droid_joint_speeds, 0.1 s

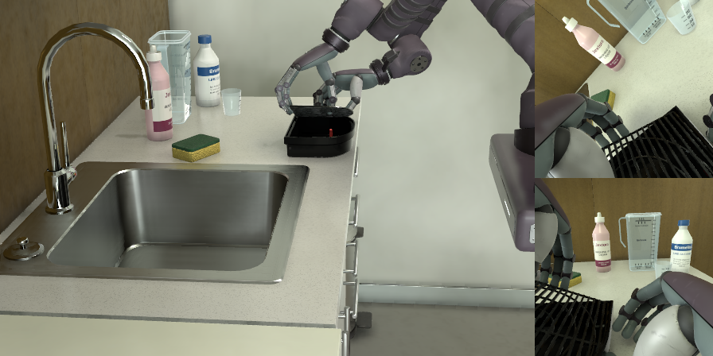R joints 50 21 8 116 98 39 -108, 540 -350 892, 42 55 -72, 90 -34 26, 25, tips 16 22 139, 21 62 140, 4 62 141, -12 62 136, -27 65 121. L joints -52 61 0 79 -61 56 87, 577 -256 936, 0 17 -99, -100 -1 0, 74, tips 15 1 140, 21 -88 140, 4 -88 140, -13 -88 135, -27 -86 121. Torso joints 495. Camera 413 1618 1486, 13 -93 -36, -99 -13 -3

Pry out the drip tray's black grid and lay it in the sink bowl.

[0.01, -0.06, -0.01, -0.06, -0.16, 0.01, 0.19, 0.78, 0.000, 0.000, 0.000, 0.000, 0.000, 0.000, 0.000, 0.000, 0.000, 0.000, 0.000, 0.000, 0.000, 0.000, 0.000, -0.05, -0.63, -0.21, 0.78, -0.24, -0.65, 0.56, 0.48, 0.000, 0.000, 0.000, 0.000, 0.000, 0.000, 0.000, 0.000, 0.000, 0.000, 0.000, 0.000, 0.000, 0.000, 0.000, 0.000]
